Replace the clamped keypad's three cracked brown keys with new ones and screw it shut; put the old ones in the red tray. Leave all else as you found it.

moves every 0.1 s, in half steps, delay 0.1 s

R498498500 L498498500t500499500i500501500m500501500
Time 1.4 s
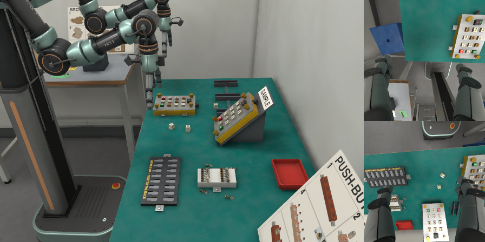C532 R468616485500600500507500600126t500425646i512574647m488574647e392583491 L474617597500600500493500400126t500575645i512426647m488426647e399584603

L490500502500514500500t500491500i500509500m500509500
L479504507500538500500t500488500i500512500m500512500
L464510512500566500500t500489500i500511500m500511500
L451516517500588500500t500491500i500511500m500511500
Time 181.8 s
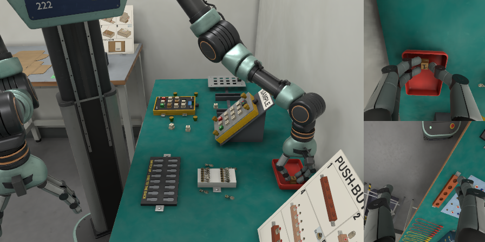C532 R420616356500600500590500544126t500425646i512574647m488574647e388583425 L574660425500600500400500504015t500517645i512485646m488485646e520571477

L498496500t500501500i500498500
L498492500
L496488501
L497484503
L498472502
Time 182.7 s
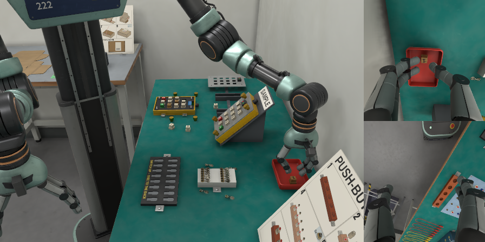C532 R420616356500600500590500544126t500425646i512574647m488574647e388583425 L573651425500600500400500504018t500518645i512483646m488483646e521572483

L433482505500484500500
L411494505500478500500
L397498506500476500500
L389498508500474500500
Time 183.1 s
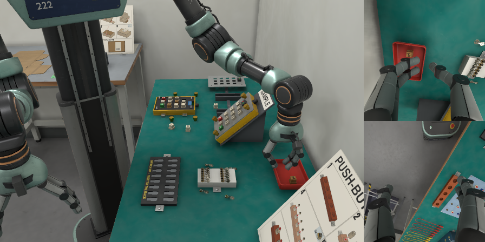C532 R420616356500600500590500544126t500425646i512574647m488574647e388583424 L560647426500600500400500492018t500518645i512483646m488483646e515577491

L389498508500474502500
L389500508500474502500
L389500506500474500500
L391498506500474500500
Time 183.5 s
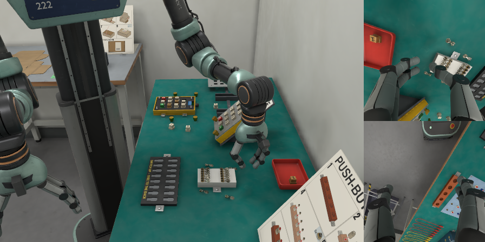C532 R420616356500600500590500544126t500425646i512574647m488574647e388583424 L536647428500600500404500473018t500518645i512483646m488483646e500583498

L395498507500476502500
L410498508500480500500
L429498505500484500500
L454500504500488502500
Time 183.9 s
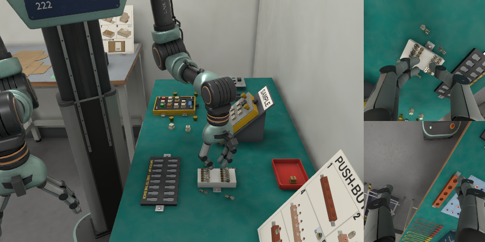C532 R420616356500600500590500544126t500425646i512574647m488574647e388583424 L514647429500600500410500456018t500518645i512483646m488483646e480587501

L480500502
hold
hold
hold
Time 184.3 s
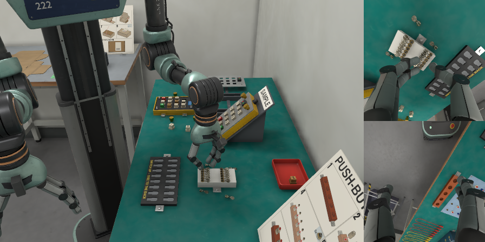C532 R420616356500600500590500544126t500425646i512574647m488574647e388583424 L508647429500600500413500451018t500518645i512483646m488483646e474587501

hold
B499500501
B494498508
L500498502 B485495521
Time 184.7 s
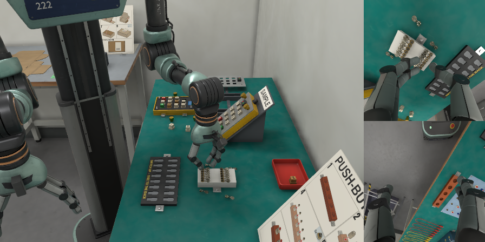C532 R420616356500600500590500544126t500425646i512574647m488574647e388583424 L508647429500600500413500451018t500518645i512483646m488483646e474587501

B475491536
B465487549
B457484561
B453482567
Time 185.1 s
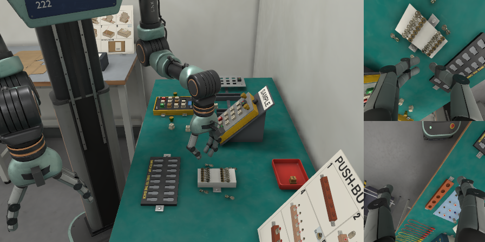C532 R426616364500600500585500552126t500425646i512574647m488574647e386583430 L506647446499600500418500443018t500518645i512483646m488483646e464587515

L498496500500500498500 B451480571
L499498496 B451480571
B454482567
B458484562
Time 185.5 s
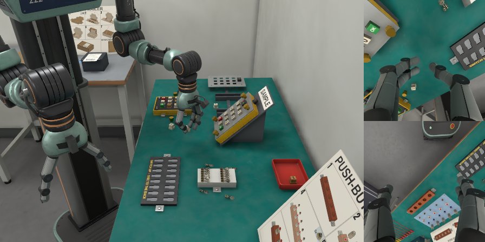C532 R433616385500600500572500569126t500425646i512574647m488574647e382583439 L495646481500600500431500427018t500518645i512483646m488483646e440587539

B466487551
B474490538
B483494524
L503502497 B493498510
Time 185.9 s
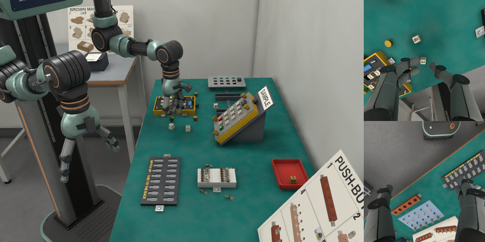C532 R436616400500600500561500579126t500425646i512574647m488574647e377582446 L482646505500600500444500417018t500518645i512483646m488483646e419587553

hold
hold
hold
hold
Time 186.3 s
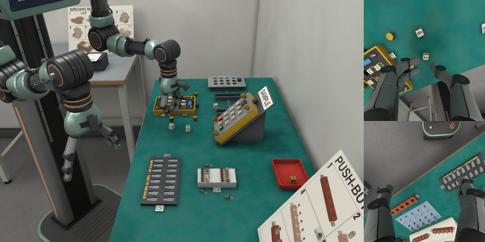C532 R437616401500600500559500581126t500425646i512574647m488574647e376583447 L481647507500600500445500416018t500518645i512483646m488483646e417587554

hold
hold
hold
hold
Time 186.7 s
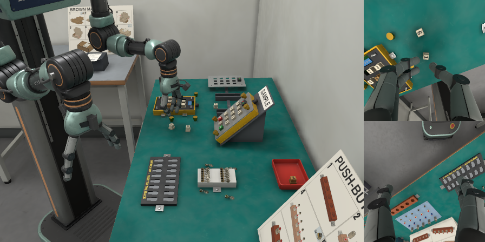C532 R436616401500600500559500581126t500425646i512574647m488574647e376583447 L480647507500600500445500416018t500518645i512483646m488483646e416587554

hold
L495508497
L491516496500502500500
L493526497
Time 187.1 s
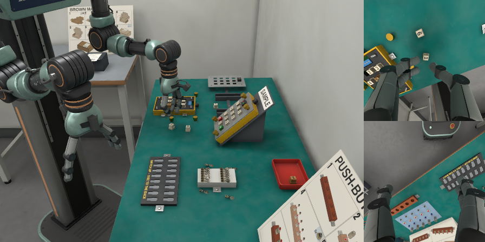C532 R437616401500600500559500581126t500425646i512574647m488574647e376583447 L481647507500600500445500416018t500518645i512483646m488483646e416587554

L498528498500502498500
L498518500
L498506502
hold
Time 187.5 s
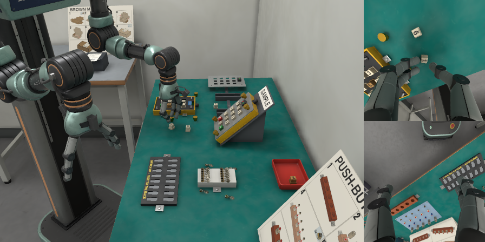C532 R437616401500600500559500581126t500425646i512574647m488574647e376583447 L480653506500600500444500417018t500518645i512483646m488483646e416587553

hold
L498498500
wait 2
L498510500500502500500
L498522500500504502500
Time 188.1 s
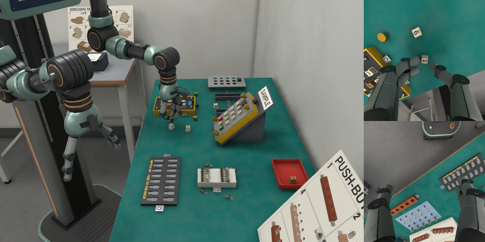C532 R437616401500600500559500581126t500425646i512574647m488574647e376583447 L480653506501600500444500417018t500518645i512483646m488483646e416587553

L498526502
L498522502500502500500
L498516500
L498512500
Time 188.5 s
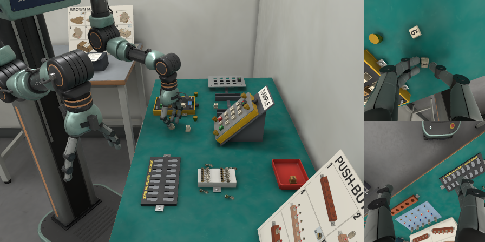C532 R437616401500600500559500581126t500425646i512574647m488574647e376583447 L480659506500600500442500418018t500518645i512483646m488483646e417587553

L498508500
L498504500
L498502500
hold
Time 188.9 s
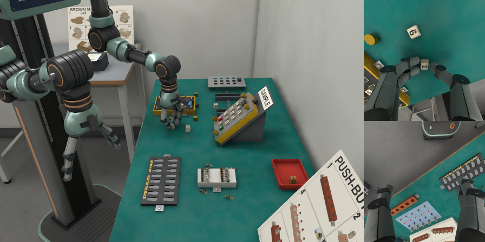C532 R437616401500600500559500581126t500425646i512574647m488574647e376583447 L480661506500600500442500418018t500518645i512483646m488483646e417587553

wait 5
Lt500496500i500504500m500504500
hold
Lt500496500i500504500m500504500
Lt500495500i500504500m500505500
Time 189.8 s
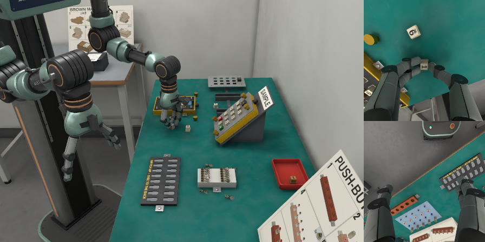C532 R437616401500600500559500581126t500425646i512574647m488574647e376583447 L480661506500600500442500418013t500515645i512486646m488486646e417587552

Lt500501500i500504500m500499500
Lt500499500i500501500m500501500
Lt500496498i500502499m500503499
Li500501499m500503499
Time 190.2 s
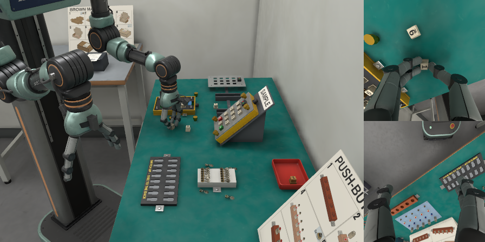C532 R437616401500600500559500581126t500425646i512574647m488574647e376583447 L480661506500600500442500418012t500516646i512487647m488486647e417587553

L498496502i500502499
L498492502m500503499
L498488500
L498484500
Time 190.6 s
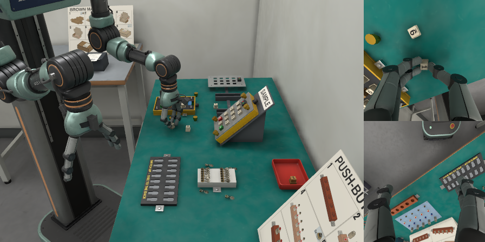C532 R437616401500600500559500581126t500425646i512574647m488574647e376583447 L480660507500600500442500418011t500514645i512487647m488486647e417587553

L498472500500504500500
L498458500500510500500
L499452504500522500500
L501456512500538500500
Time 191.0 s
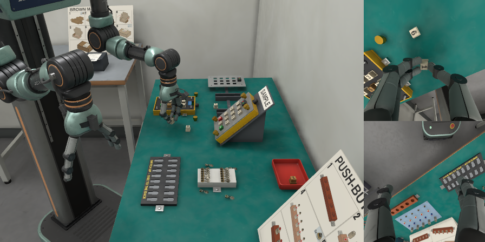C532 R437616401500600500559500581126t500425646i512574647m488574647e376583447 L480653506500600500438500422010t500514645i512487647m488486647e416587553

L505468521500558500500
L507480531500580500500
L511490541500596500500
L510496545500606500500
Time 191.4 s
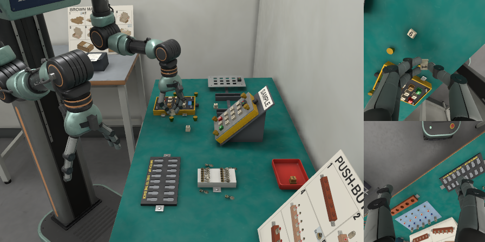C532 R437616401500600500559500581126t500425646i512574647m488574647e376583447 L481647512500600500408500461010t500514645i512487647m488486647e417587558

L510498547500610500500
L510498545500608500500
L512498546500612500500
L512498544500610502500
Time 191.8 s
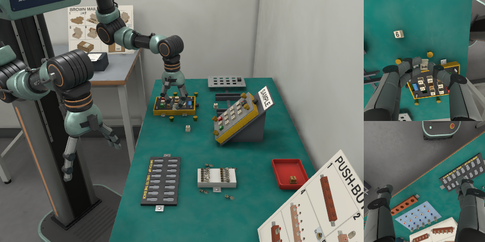C532 R437616401500600500559500581126t500425646i512574647m488574647e376583447 L484647521500600500408500540010t500514645i512487647m488486647e421585570

L510498547500610502500
L510498545500610500500
L510498545500612498500
L510500545500608500500
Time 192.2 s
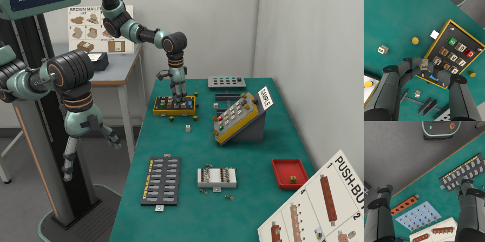C532 R437616401500600500559500581126t500425646i512574647m488574647e376583447 L486647531500600500468500595010t500514645i512487647m488486647e426581582

L510498547500610500500
L510498545500608500500
L510498543500610500500
L510498545500610500500
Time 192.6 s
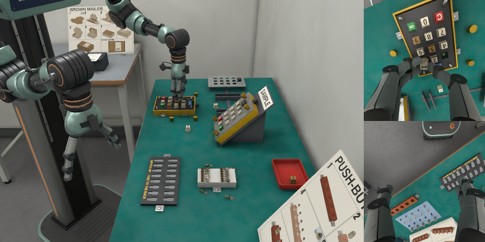C532 R437616401500600500559500581126t500425646i512574647m488574647e376583447 L489647541500600500547500588010t500514645i512487647m488486647e431575593

L510498545500608500500
L509498541500602500500
L508502535500590500500
L504508528500570500500
